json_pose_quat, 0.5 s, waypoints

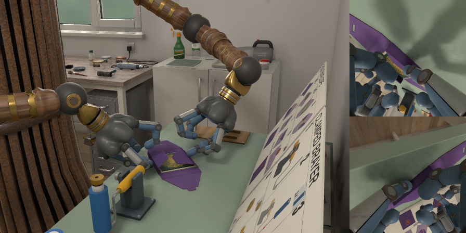R 512 -99 16, 45 49 -74, 50 55 67, 16, tips 0 -2 179, 34 0 133, 0 34 132, -34 0 132. L 599 -6 27, -42 -45 -79, 53 58 -61, 15, tips 0 0 178, 34 0 132, 0 -34 132, -34 0 132. Base. Camera 1005 -828 475, -46 82 -35, 88 48 -2
{"right": {"position": [0.512, -0.099, 0.016], "rotation": [0.129, 0.338, 0.871, 0.333], "gripper": 0.016, "thumb": [0.000, -0.002, 0.179], "index": [0.034, 0.000, 0.133], "middle": [0.000, 0.034, 0.132], "ring": [-0.034, 0.000, 0.132]}, "left": {"position": [0.599, -0.006, 0.027], "rotation": [0.118, -0.344, -0.881, 0.302], "gripper": 0.015, "thumb": [0.000, 0.000, 0.178], "index": [0.034, 0.000, 0.132], "middle": [0.000, -0.034, 0.132], "ring": [-0.034, 0.000, 0.132]}, "base": [0.000, 0.000, 0.000]}

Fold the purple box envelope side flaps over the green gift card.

{"right": {"position": [0.505, -0.108, 0.023], "rotation": [0.119, 0.342, 0.881, 0.305], "gripper": 0.017, "thumb": [0.000, -0.002, 0.180], "index": [0.034, 0.000, 0.132], "middle": [0.000, 0.034, 0.133]}, "left": {"position": [0.609, 0.006, 0.021], "rotation": [0.122, -0.342, -0.878, 0.310], "gripper": 0.016, "thumb": [0.000, 0.001, 0.179], "middle": [0.000, -0.035, 0.132]}}
